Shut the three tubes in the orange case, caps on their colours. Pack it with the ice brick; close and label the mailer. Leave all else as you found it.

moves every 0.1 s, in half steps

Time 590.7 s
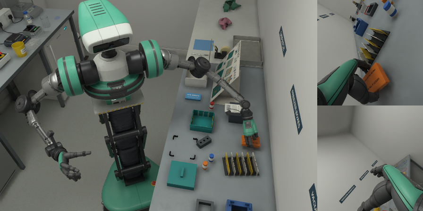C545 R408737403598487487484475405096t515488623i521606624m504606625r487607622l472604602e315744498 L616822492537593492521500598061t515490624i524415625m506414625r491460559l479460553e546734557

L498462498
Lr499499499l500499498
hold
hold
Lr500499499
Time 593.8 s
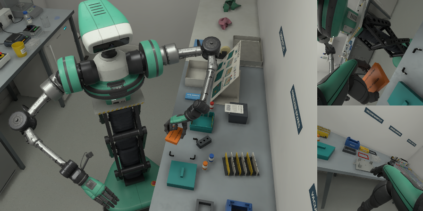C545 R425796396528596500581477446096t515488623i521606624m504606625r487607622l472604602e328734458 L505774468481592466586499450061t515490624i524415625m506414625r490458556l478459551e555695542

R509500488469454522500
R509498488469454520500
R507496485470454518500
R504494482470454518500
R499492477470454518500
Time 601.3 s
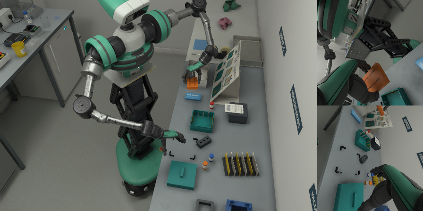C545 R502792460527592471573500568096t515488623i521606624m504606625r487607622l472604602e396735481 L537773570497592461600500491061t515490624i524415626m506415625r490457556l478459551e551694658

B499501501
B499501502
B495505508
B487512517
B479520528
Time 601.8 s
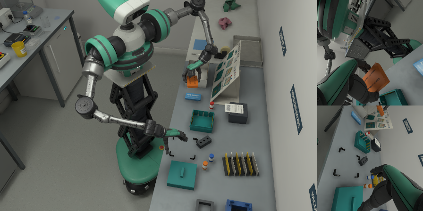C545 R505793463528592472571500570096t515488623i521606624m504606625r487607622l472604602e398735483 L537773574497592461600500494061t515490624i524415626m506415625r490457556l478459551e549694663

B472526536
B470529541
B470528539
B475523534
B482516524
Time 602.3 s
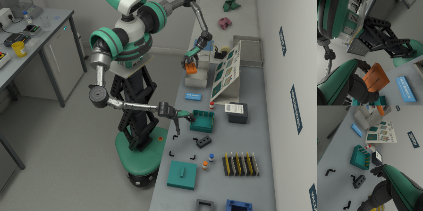C545 R521792496531592475561501579096t515488623i521606624m504606625r487607622l472604602e411735497 L537773610503592460600500508061t515490624i524415626m506415625r490457556l478459551e538695695

B492508513
hold
Lt500478497m500510498 B500500500
B499501501
hold
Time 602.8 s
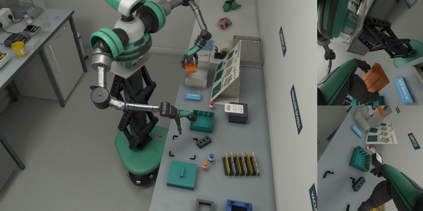C545 R522793497531592477560500580096t515488623i521606624m504606625r487607622l472604602e413735499 L537773611503592461600500509061t514490624i524415626m506414625r490457556l478459551e535694701

B498502503
B497503503
B496504504
B497504505
B496504506
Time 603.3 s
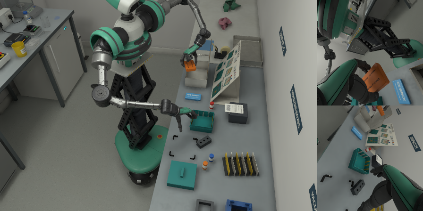C545 R523792501532592477559500581096t515488623i521606624m504606625r487607622l472604602e415735501 L537773615504592461599500510061t514490624i524415626m506414625r490457556l478459551e534694704

B496504506
B495504506
Lt502478497i499511499m500510499 B495505507
B494505508
B494506508
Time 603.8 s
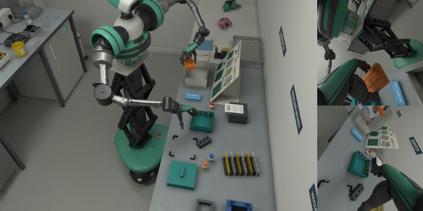C545 R525792506532592478557500582096t515488623i521606624m504606625r487607622l472604602e417735504 L536773621505592461599500513061t514490624i524415625m506414625r490457556l478459551e531694709

B494506508
B494507509
B493507509
B493507510
B493507510
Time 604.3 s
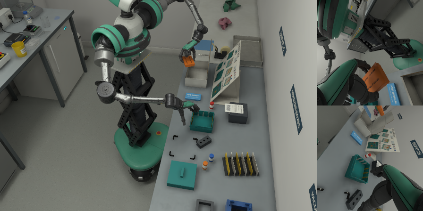C545 R528792514533592479554500584096t515488623i521606624m504606625r487607622l472604602e419735508 L535773629506592461599500516061t515490624i524414625m506414625r490457556l478459551e528694716

B493507511
B492508511
B492508511
B492508511
Lt503479498 B492508511
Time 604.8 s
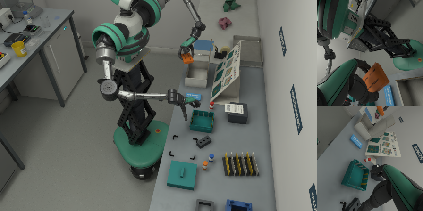C545 R531792523534592480551500586096t515488623i521606624m504606625r487607622l472604602e423735512 L534773638508592461598500520061t515490624i524414625m506414625r490457556l478459551e523694725

B491508511
B491508511
B491508512
B492508512
B492508512
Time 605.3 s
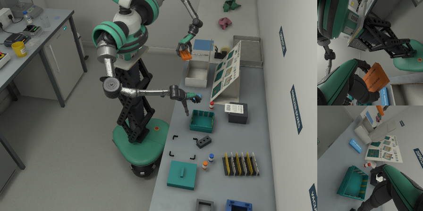C545 R533792532535592481547500588096t515488623i521606624m504606625r487607622l472604602e426735517 L531773647509592462597500524061t516490625i524415625m506415625r490457556l478459551e517694734

B492508511
Lt500478497 B491509511
B492509511
B492508511
B492507511
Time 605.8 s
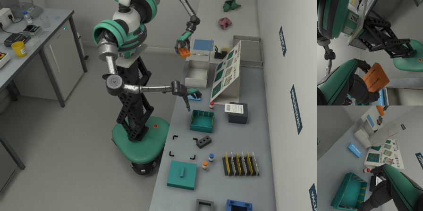C545 R536792542535592483544500590096t515488623i521606624m504606625r487607622l472604602e428735522 L529773657511592462596500528061t515490624i524415625m506414625r490457556l478459551e511694743

B492507511
B493508511
B493507510
B493507509
B493506509
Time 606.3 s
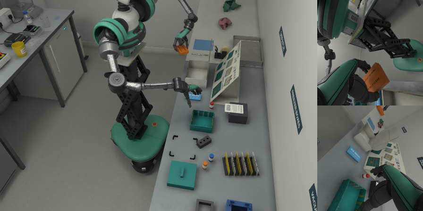C545 R537792549536592484541500591096t515488623i521606624m504606625r487607622l472604602e431735527 L527773664512592463595500531061t515490624i524415625m506414625r490457556l478459551e505694750

B493507509
B494506509
B494506508
B495505507
B495505506
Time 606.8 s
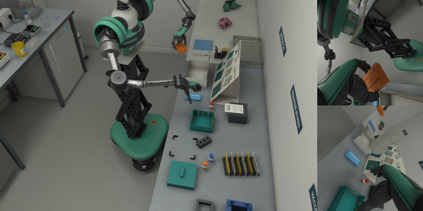C545 R538792556536592485538500593096t515488623i521606624m504606625r487607622l472604602e433735531 L524773671513592463594500534061t515490624i524415625m506414625r490457556l478459551e501694756

B496504506
B496504506
B496504505
B497503504
B497503504
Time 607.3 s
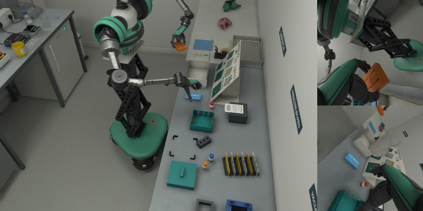C545 R539792561537592486536500593096t515488623i521606624m504606625r487607622l472604602e434735534 L523773675514592463594500535061t515490624i524415625m506414625r490457556l478459551e497694760

B498502504
B498502503
hold
hold
B499501501
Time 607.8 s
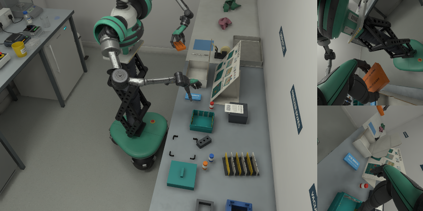C545 R539792563537592486535500593096t515488623i521606624m504606625r487607622l472604602e434735534 L522773676514592463593500536061t515490624i524415625m506414625r490457556l478459551e496694761

B495505507
B487512517
B479520528
B473526536
B471528539
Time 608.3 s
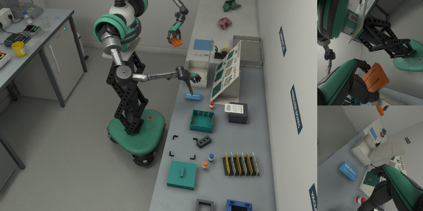C545 R541793582538592489528500596096t515488623i521606624m504606625r487607622l472604602e438735544 L515773694517592465590500544061t515490624i524415625m506414625r490457556l478459551e484694774

B472526536
B478520529
B487512518
hold
hold
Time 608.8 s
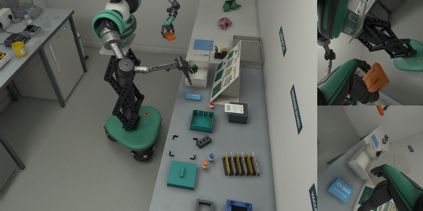C545 R540792601539592491521500598096t515488623i521606624m504606625r487607622l472604602e441735556 L505773711520592466587500550061t515490624i524415625m506414625r490457556l478459551e467695790

hold
hold
hold
hold
hold
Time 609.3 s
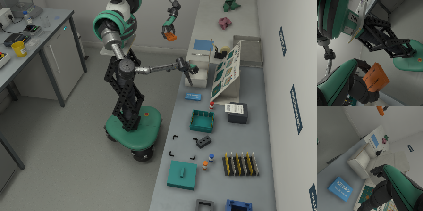C545 R540792600539592492521500598096t515488623i521606624m504606625r487607622l472604602e441735556 L506773710520592466587500550061t515490624i524415625m506414625r490457556l478459551e468694790

hold
hold
hold
hold
hold
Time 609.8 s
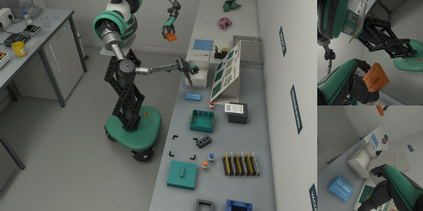C545 R541792600538592492521500598096t515488623i521606624m504606625r487607622l472604602e441735556 L506773710520592466587500550061t515490624i524415625m506414625r490457556l478459551e468694790

hold
R500508500e497522505 L500508500e500512502
R500524500e494550511 L500524500e500528502
R500544500e493574515 L500542500e500546502
R500554500e495582515 L500552500e502552500
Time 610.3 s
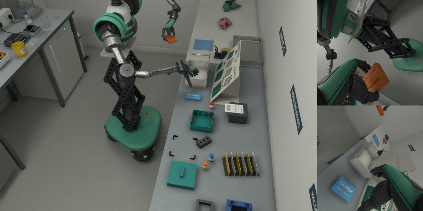C545 R541799600538592492521500598096t515488623i521606624m504606625r487607622l472604602e440743558 L506780710519592466587500550061t515490624i524415625m506414625r490457556l478459551e468699790

R500556500e495580513 L500554500e502554500
R500550500e496572511 L500550500e502554500
R500542500e498564510 L500544500e500552502
R500534500e498560508 L500536500e497548503
R500524500e499556506 L500522500e492548507
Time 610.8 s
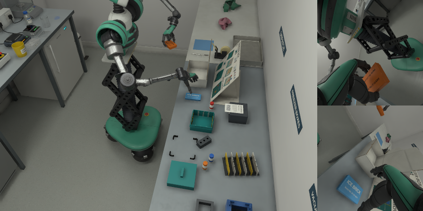C545 R541811600538592492521500598096t515488623i521606624m504606625r487607622l472604602e439761561 L506792710520592466587500550061t515490624i524415625m506414625r490457556l478459551e468712790

R500508500e499536504
hold
hold
hold
L498502500
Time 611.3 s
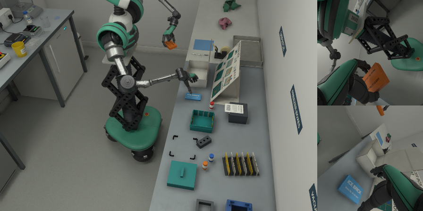C545 R541811600538592492521500598096t515488623i521606624m504606625r487607622l472604602e439765561 L506792710520592466587500550061t515490624i524415625m506414625r490457556l478459551e467716791

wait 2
Rr500499500
Ri501500500m501500500r500480501l501492504
Ri502500500r501448487l503463506
Ri502500500m502500500r502437457l507439486
Rr502458447l506446460
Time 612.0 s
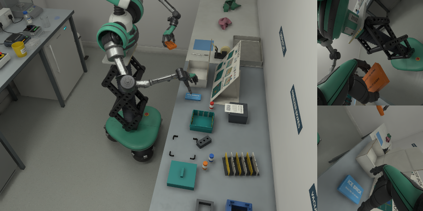C545 R541811600538592492521500598096t515488623i523605624m505606625r488554607l474565607e439765561 L506792710520592466587500550061t515490624i524415625m506414625r490457556l478459551e467716791

Rr502486460l505473455
Rr501499487l501496473
Rr500500498l500500491
R500504498t500502501i501494501m500497500r500500497l500501495 L505500495500498500500
R503520497t500508501i501492501m500492500 L535506471500484500500
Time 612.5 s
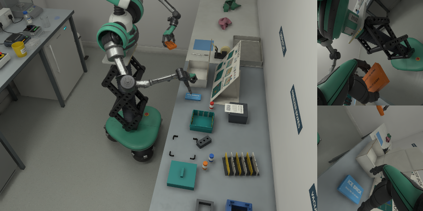C545 R541811600538592492521500598096t515488623i523605624m506606625r490540569l479539563e439766561 L506792710520592466587500550061t515490624i524415625m506414625r490457556l478459551e467716791

R507538495500500502500t500511501i500493501m500488500 L569514443500470500500
R510550492502502502500t500507501i500495500m500490500 L588520425500462500500
R512552490502502502500t500505500i500495500m500495500 L593520420500460500500
R509548494t500502500i499500500m501500500 L590520421500458500500
R507542497t500511501i500497501m500496500r500500499l500500499 L590518423498458500500
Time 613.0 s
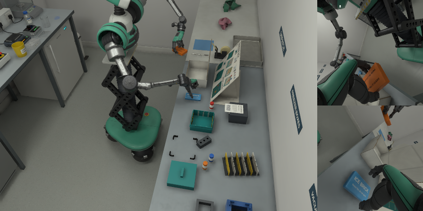C545 R543822598537593492522500598080t515499624i524594625m506594625r490540566l479539560e441769565 L527797693528593475567500574061t515490624i524415625m506414625r490457556l478459551e487707775

R502538498t500501500i500498500m500499500r499500500l500499500 L590518423498460500500
R502534498t500507500i500496500m500496500r500500499l500500499 L590518423498460500500e560500421
R502532498t500496499i500500499m500501500r500500501l501500500 L590518423500458500500e557490408
R502528498 L572512440500466498500e541488421
R500520500 L538506467e519492457
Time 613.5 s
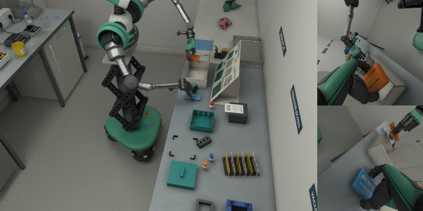C545 R544831598537593492521500598075t515503624i523593625m506592625r490540566l479539559e443771568 L549801675534593486539499592061t515490624i524415625m506414625r490457556l478459551e502706755

L510500492
R498506502498500502500
hold
Ri502500501
hold
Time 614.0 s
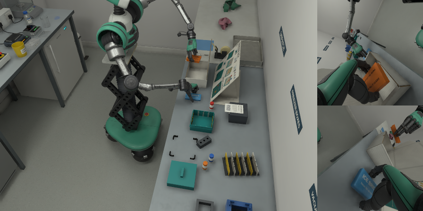C545 R544831598537593493522499598077t515501624i522592625m506593625r490540566l479539559e443771569 L550801674536592486538499593061t515490624i524415625m506414625r490457556l478459551e502705753

hold
Ri503501500
hold
L493498513500498500500
L472490547498496500500e469500559
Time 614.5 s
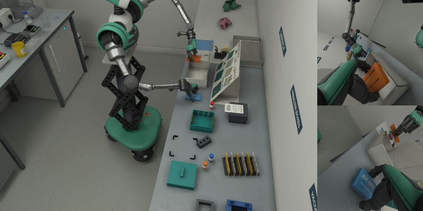C545 R544831598537593493522499598077t515501624i523592626m506593625r490540566l479539559e443771569 L549801676536592487537499593061t515490624i524415625m506414625r490457556l478459551e502705754

L450482581497494497500e442502598
L438478599495494495500e421498612
L437478601495494495500
L438480599495494497500
L442482588496494499500e392528592
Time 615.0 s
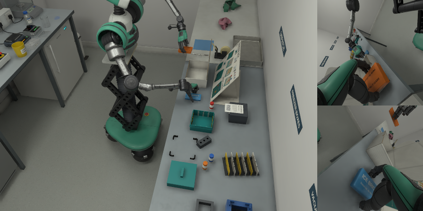C545 R544831598537593493522499598077t515501624i524592626m506593625r490540566l479539559e443771569 L534796700540590484532503595061t515490624i524415625m506414625r490457556l478459551e482705779

L458486561498496500500e414534566
Ri503502500 L476492536e442530541
L486496526500498500500
L485496523e451542528
L480492524498500502500e430596532
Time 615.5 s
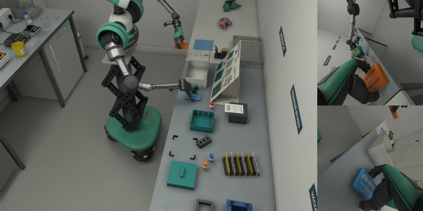C545 R544831598537593493522499598077t515501624i524593626m506593625r490540566l479539559e443771569 L528794708541590483530504595061t515490624i524415625m506414625r490457556l478459551e465715791

Ri502501499 L482494525498500500500e415656523
L488498520500498500500e427646507
L489498522e447590497
L478486526497504497500e438564495
L460478532490512492500e417568488
